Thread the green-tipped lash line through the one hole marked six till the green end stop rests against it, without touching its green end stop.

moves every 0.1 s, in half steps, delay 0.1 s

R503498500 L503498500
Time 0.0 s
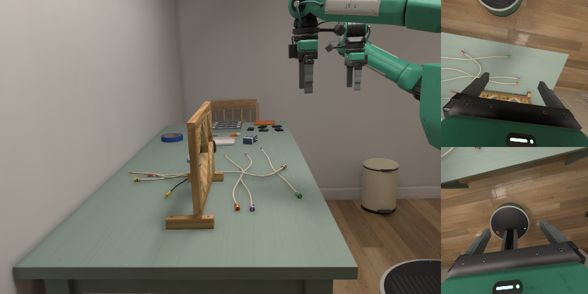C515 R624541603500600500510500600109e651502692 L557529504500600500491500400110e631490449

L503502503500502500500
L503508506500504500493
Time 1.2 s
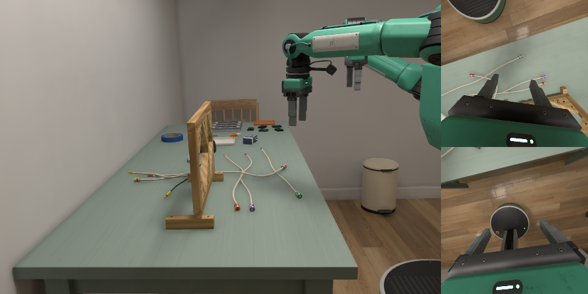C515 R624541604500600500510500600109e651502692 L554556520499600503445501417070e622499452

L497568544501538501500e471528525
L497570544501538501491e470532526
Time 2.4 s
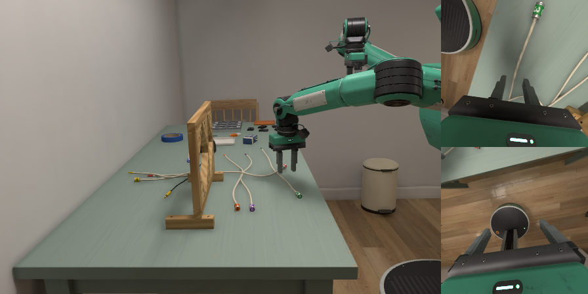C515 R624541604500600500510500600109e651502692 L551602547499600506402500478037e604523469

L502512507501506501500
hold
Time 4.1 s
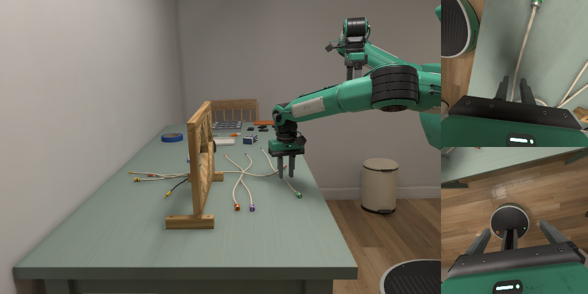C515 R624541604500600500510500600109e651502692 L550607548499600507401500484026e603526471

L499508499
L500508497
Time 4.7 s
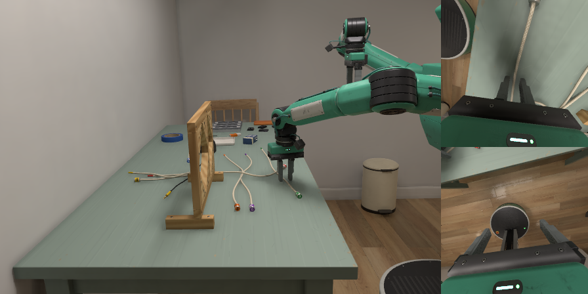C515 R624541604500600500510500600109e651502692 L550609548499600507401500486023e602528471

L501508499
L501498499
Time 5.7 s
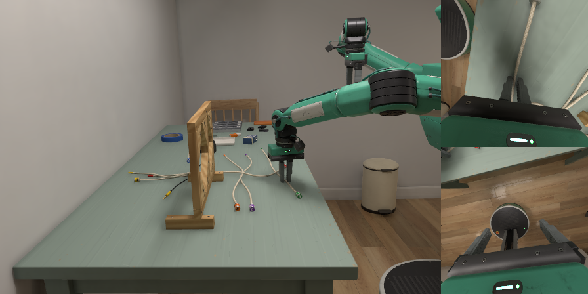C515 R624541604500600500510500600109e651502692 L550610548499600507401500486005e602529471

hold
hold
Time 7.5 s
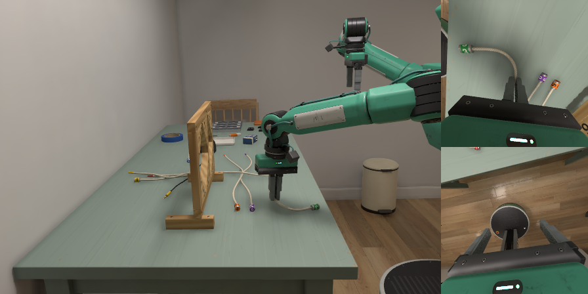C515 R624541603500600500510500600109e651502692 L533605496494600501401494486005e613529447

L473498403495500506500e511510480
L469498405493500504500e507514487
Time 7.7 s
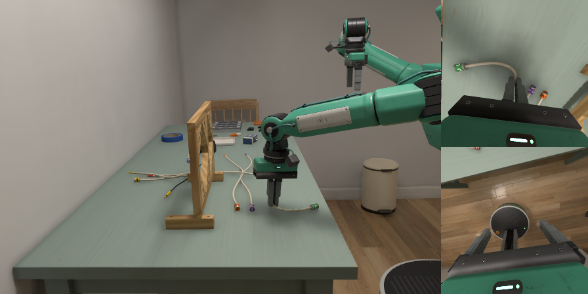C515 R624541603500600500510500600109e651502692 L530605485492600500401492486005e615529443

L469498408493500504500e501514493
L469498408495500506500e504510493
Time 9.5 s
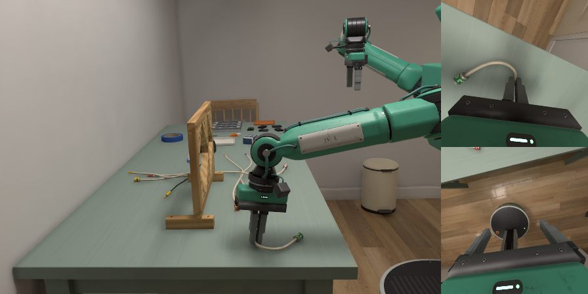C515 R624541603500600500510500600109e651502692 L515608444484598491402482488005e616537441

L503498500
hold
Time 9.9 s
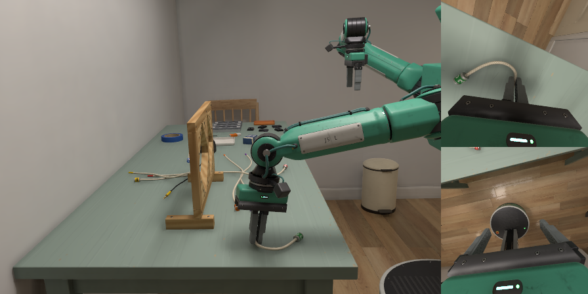C515 R624541603500600500510500600109e651502692 L515608444484598491402483488009e616537441

hold
hold
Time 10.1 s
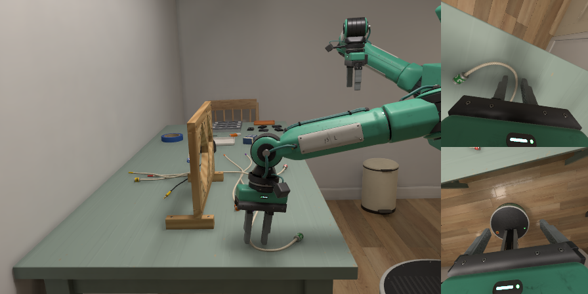C515 R624541603500600500510500600109e651502692 L515608444484598491402483488031e616537441

R503500500500502500500 L504490501
R504504496501504501500 L504480501
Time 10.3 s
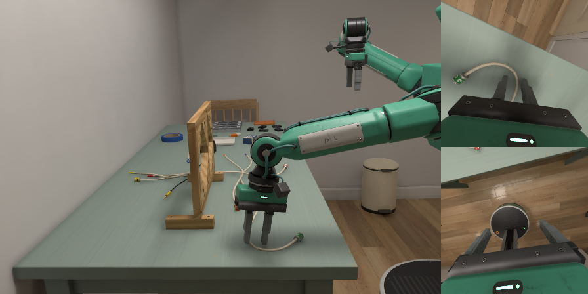C515 R624541603500600500510500599109e651502692 L515608444484598491402483488031e616537441

R505508489502508504495 L504460501
R508514480503514506500 L507442504500502500500
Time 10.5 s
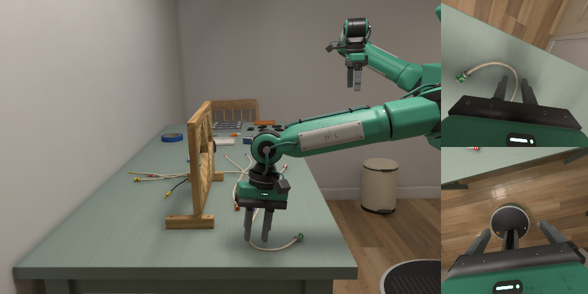C515 R624542603500600500512500599109e650502691 L515606444484598491402483488031e616536441

R510520471506520508493 L516422509501506499500
R512526464507526510500 L526410516501510496500e513460493
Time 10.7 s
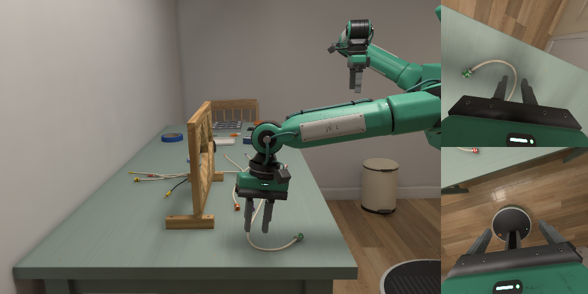C515 R624544600498600502518499598098e649501690 L516599444484598491402483489031e617534440

R513530457509530511493 L540404524503516494504e522452485
R514532453509532511500 L553404534504522493500e529454478
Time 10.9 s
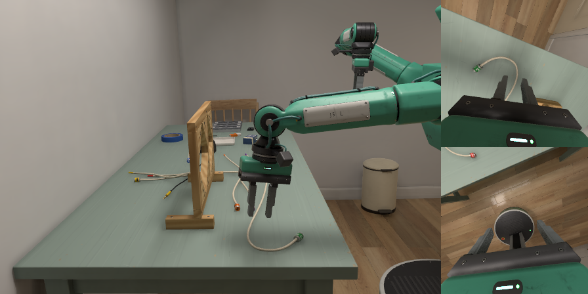C515 R626548595493600507531496595090e646496683 L520587447485599493401485495035e621527437

R514534453509534511493 L563408538503524491503e530460476
R514534453510534512500 L566408540503526491500e530462479
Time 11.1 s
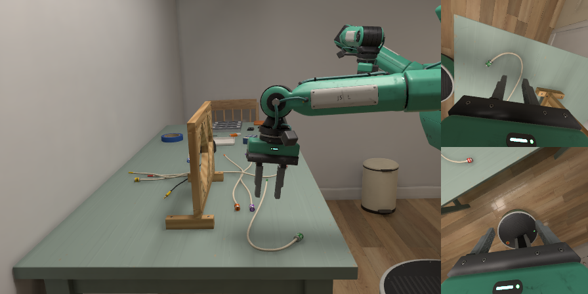C515 R627550591491599510539494592084e644494680 L525580450487599495401487501038e623524435

R513534454510534512494 L566410540504526490500e529468484
R514534453507534513500 L566412543507528490500e524472487
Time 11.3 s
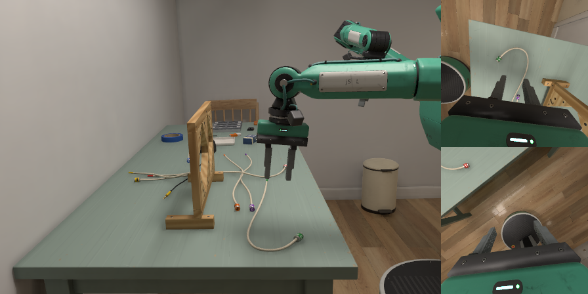C515 R628554585488598515551492586078e642490672 L531571454489599497401489510038e627520432

R516532454507534513492 L568418545508528488503e525474488
R516534454510534512500 L571422547511528488500e521476489
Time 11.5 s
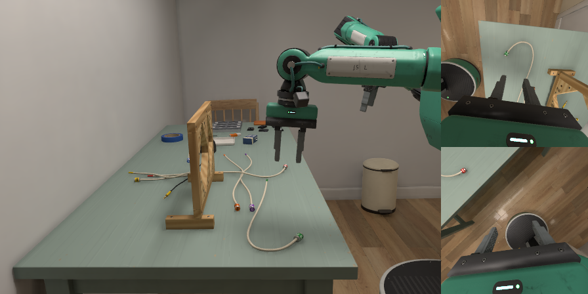C515 R630559579486597521564492576069e638485658 L540560459493600501403493523041e632515429

R514534453510534512493 L574426547512528487500
R514534453507534513500 L579428550515532487500
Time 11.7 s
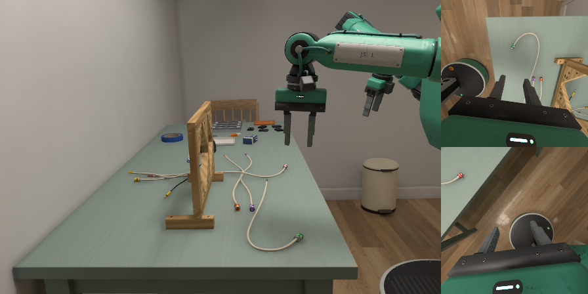C515 R631563574485595527574492567062e636482648 L547552464498600506405496532041e634513428

R516532454507534513493e493482403 L581430551518532487500
R517532456509532511500e497484401 L582430553519532485500
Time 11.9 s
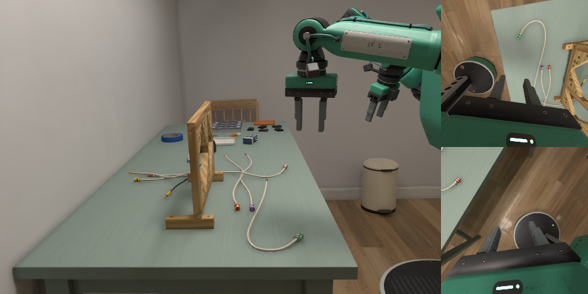C515 R632566570484594531580494560056e635481643 L553547468501600510408497540041e636513427

R517532456510532512494 L581428554518532484504
R514530456509532511500 L578430551517532485500e509482503
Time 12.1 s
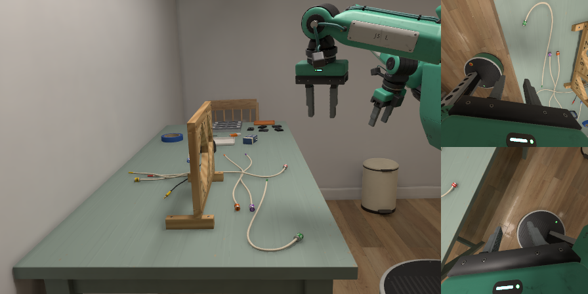C515 R634569565485592536587495550050e635479632 L562540473508598516414499550043e638512425

R514528461507528510496 L572434549515530487500
R512522470506522508500 L564444540514526488500
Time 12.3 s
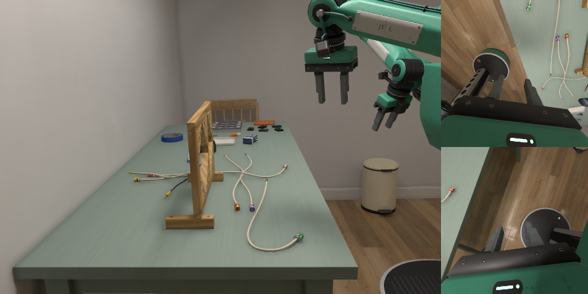C515 R635573560486590541592497539045e635478622 L570533478514597520420499560045e639510425

R509516478504516507500 L551456534512520490500
R505510486502510504500 L535472522508512494500
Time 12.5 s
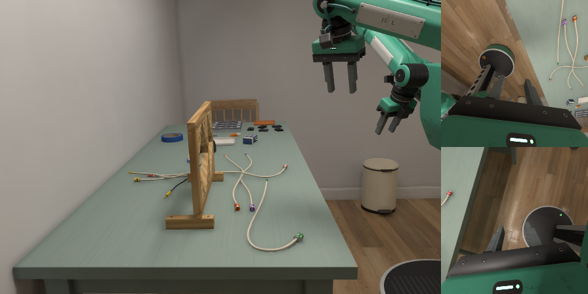C515 R636575557486588545595499531045e636479612 L577526482521595524426499568045e640508425

R504504493500506503500 L520484514504508496500
L510492507
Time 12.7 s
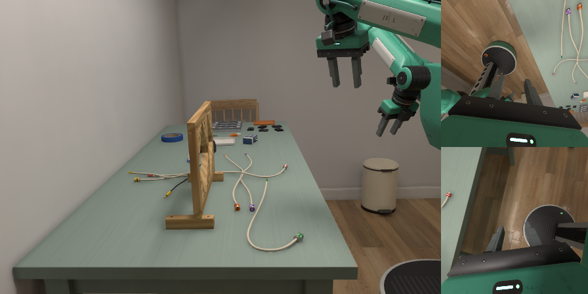C515 R637576555487588546596500528045e636479610 L579525483523594525428499570045e640508426

hold
hold
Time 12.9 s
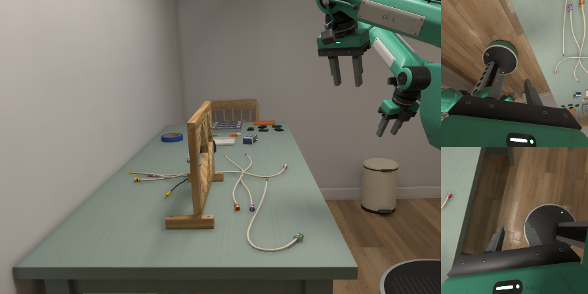C515 R637576556487588545596500528045e636479610 L579524484523594525429499570045e640508426

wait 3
R504498504
hold
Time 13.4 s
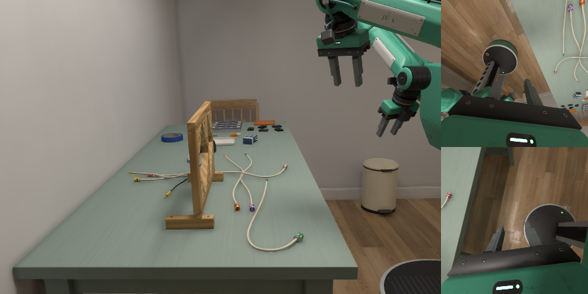C515 R637576555487588545596500528045e636479610 L579525484524594525429499570045e640508426

L503496503
hold
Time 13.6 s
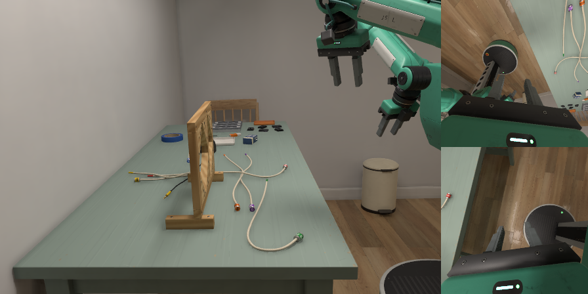C515 R637576556487588545596500528045e636479611 L579524484524594525429499570045e640508426

hold
hold
B503503498
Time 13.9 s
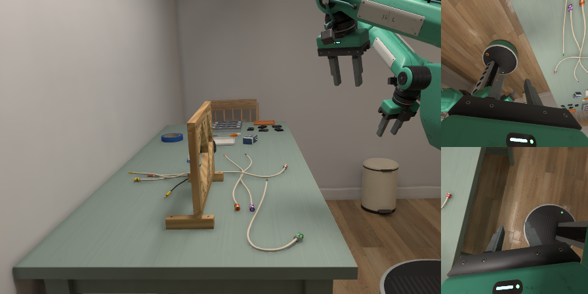C515 R637576556487588545596500528045e636479611 L579524484524594525429499570045e640508426

B509508493
B515515488
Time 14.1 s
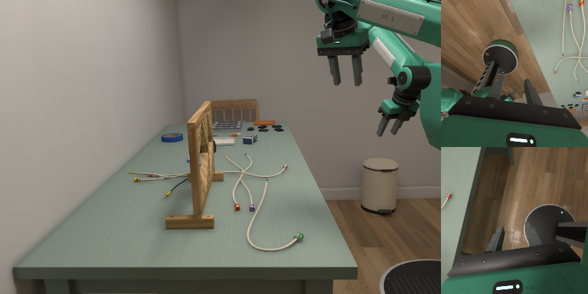C515 R637576556486588545596500528045e635479610 L579524484523594524429499571045e639508426

B521521484
B527527480
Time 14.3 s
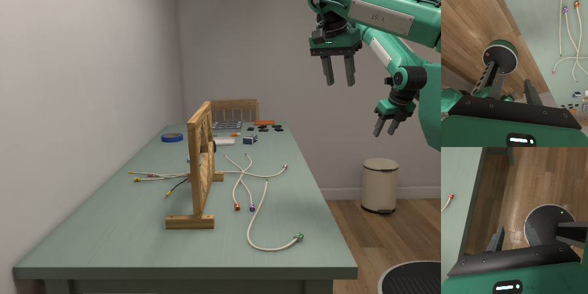C515 R631576553488588546597500525045e631479608 L571524483524594524431499572045e629508423

B533531476
B537535472
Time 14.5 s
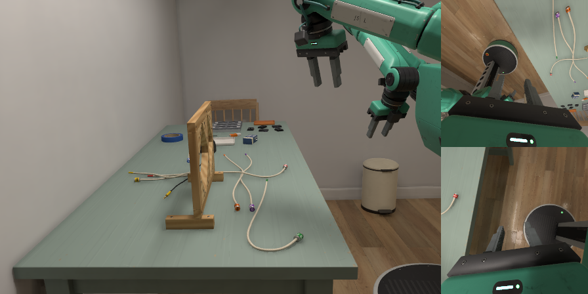C515 R625576551489588546597500523045e628479607 L564524482525594523433499574045e624508422

B543540468
B546543466
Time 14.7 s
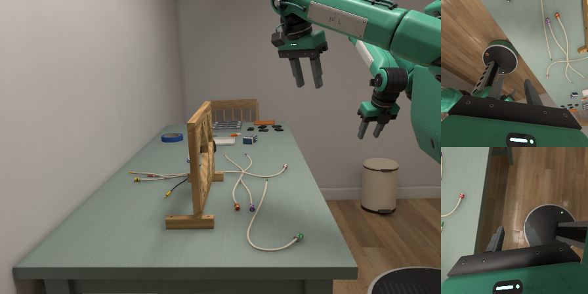C515 R614576548492588547598500517045e618479602 L548524483526594522437499578045e602508418

B549546463
B551548461
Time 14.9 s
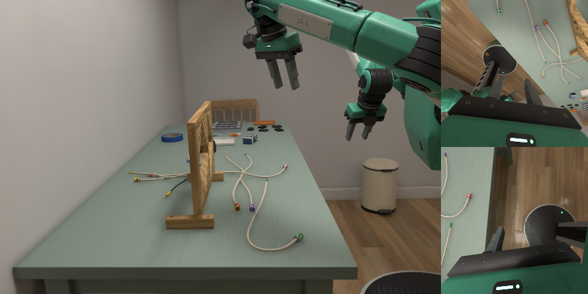C515 R602576545494588547599500512045e610479599 L533524483527594520441499581045e583508416

B552548461
B555550460
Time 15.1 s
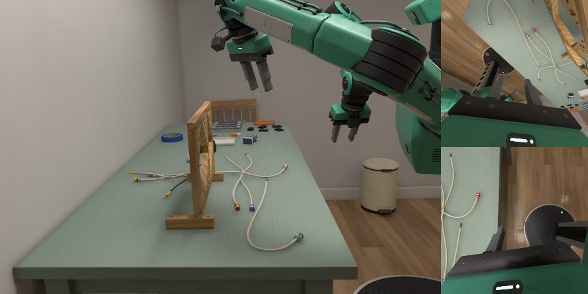C515 R593576543496588547600500508045e605479598 L521524484528594519445499583045e574508415

B553549461
B552548461
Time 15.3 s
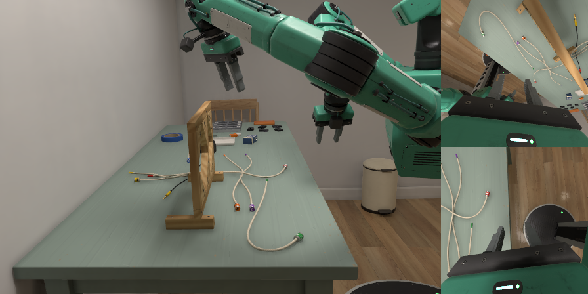C515 R576576541500588547600500500045e590479594 L501525487530594517451500587045e543508415

B549546463
B547544465
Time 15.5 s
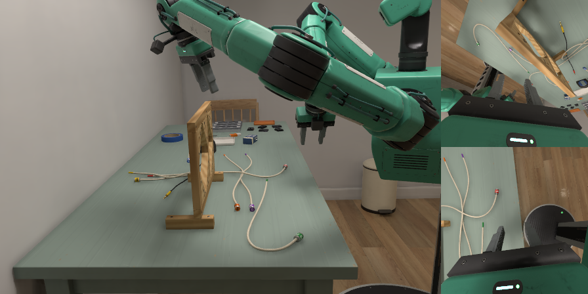C515 R564576540502588547600500495045e581479592 L486524491530594515456499590045e524508416

B544541467
B539537470
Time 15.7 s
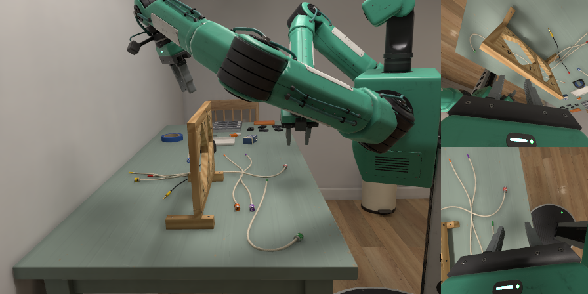C515 R556576539504588547600500491045e577479591 L476524494531594514459499591045e515508417

R504498501 B534533474
B530528477
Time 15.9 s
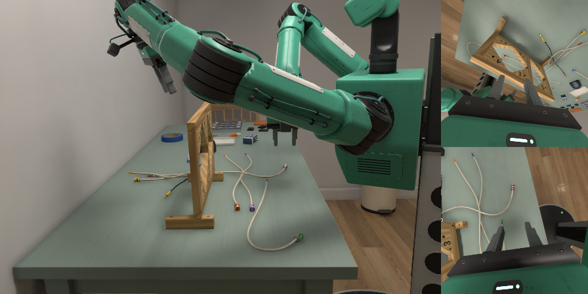C515 R544576540507588547599500486045e566479590 L462524498532594513464500593045e493508420

B524522482
B518517486
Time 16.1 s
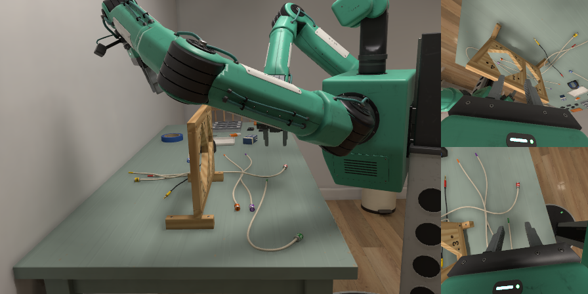C515 R539576540508588547599500484045e564479590 L456524500532594512466499594045e488508421

B511511491
B505505496
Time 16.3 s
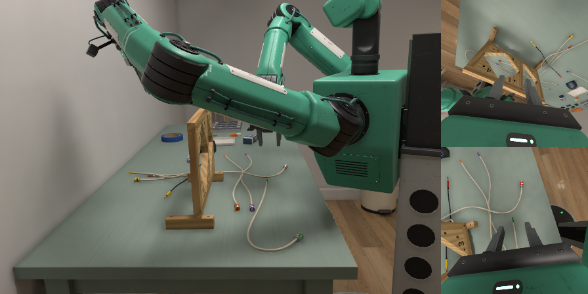C515 R535576541509588547598500482045e560479590 L451525502532594511468500595045e481508423

hold
hold
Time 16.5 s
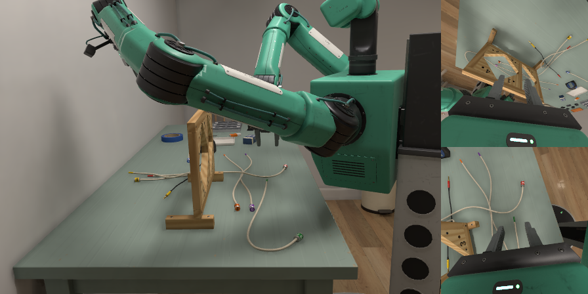C515 R535576540509588547598500482045e559479590 L451524502532594511468499595045e478508423

hold
hold
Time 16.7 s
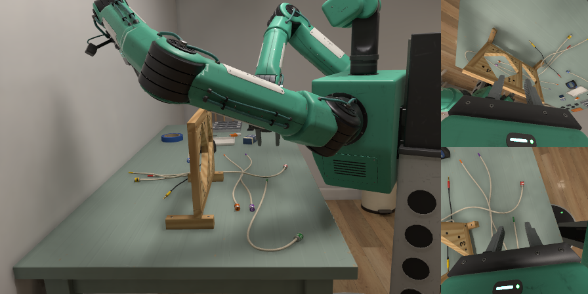C515 R535576540508588547598500482045e559479590 L451524503532594511468499595045e478508423

hold
hold
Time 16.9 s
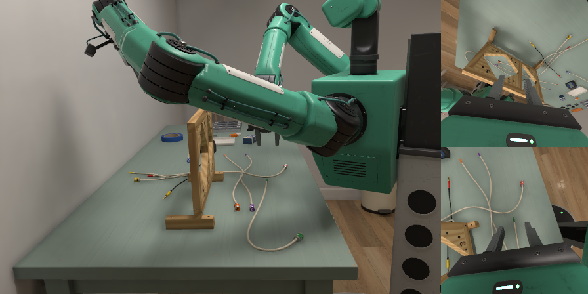C515 R535576540509588547598500482045e559479590 L451524503532594511468499595045e478508423

hold
R501508501 L503506506500502500503
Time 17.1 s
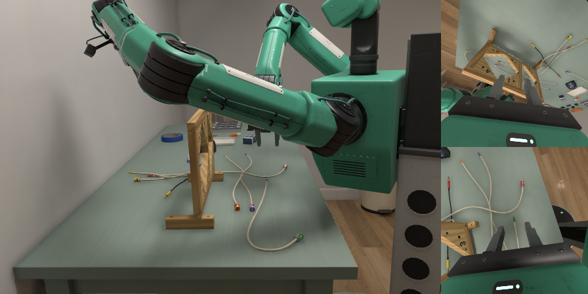C515 R535576540509588547598500482045e559479590 L451524503532594511468499595045e478508423

R500520500500500500497 L502516510503506500506
R497538500 L498534517506510497500
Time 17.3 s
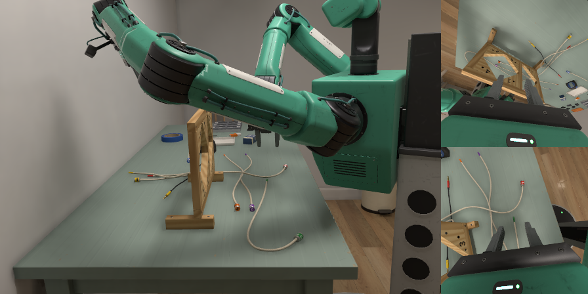C515 R535578540509588547598500482043e558480589 L451526504533594511470499595051e478509424

R497556500500498500497 L495550526508514494507
R496576502 L494568536511518491500e479530519
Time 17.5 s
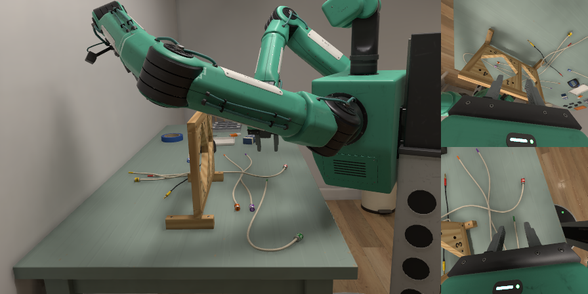C515 R534584540509588547598500482040e555483588 L450531506535593512475497597058e476512425

R496588502499500501497 L494578541512522490504e478532523
R499580501499500501500 L495572537512520490500e478530526
